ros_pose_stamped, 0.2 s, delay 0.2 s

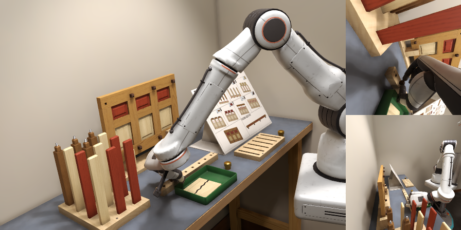R 600 87 32, -12 -65 -76, 95 -30 11, 5, tips 24 47 154, 25 86 156, 9 61 104, -14 57 93, -31 56 84. Base. Camera 99 1050 610, 42 -85 -30, -91 -41 -11
pose: {position: {x: 0.5997, y: 0.0865, z: 0.0318}, orientation: {x: 0.766, y: 0.540, z: -0.249, w: 0.246}}
gripper: {position: 0.0053}
thumb: {thumb_x: 0.0243, thumb_y: 0.0473, thumb_z: 0.1538}
index: {index_x: 0.0253, index_y: 0.0864, index_z: 0.1557}
middle: {middle_x: 0.0089, middle_y: 0.0615, middle_z: 0.1038}
ring: {ring_x: -0.0140, ring_y: 0.0572, ring_z: 0.0927}
little: {little_x: -0.0305, little_y: 0.0555, little_z: 0.0839}
base: {forward: 0.0000, left: 0.0000, turn_left: 0.000}

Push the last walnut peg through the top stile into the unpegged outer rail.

pose: {position: {x: 0.6002, y: 0.0865, z: 0.0312}, orientation: {x: 0.766, y: 0.540, z: -0.248, w: 0.245}}
gripper: {position: 0.0005}
thumb: {thumb_x: 0.0243, thumb_y: 0.0528, thumb_z: 0.1545}
index: {index_x: 0.0263, index_y: 0.0794, index_z: 0.1567}
middle: {middle_x: 0.0089, middle_y: 0.0615, middle_z: 0.1057}
ring: {ring_x: -0.0140, ring_y: 0.0570, ring_z: 0.0938}
little: {little_x: -0.0294, little_y: 0.0555, little_z: 0.0849}
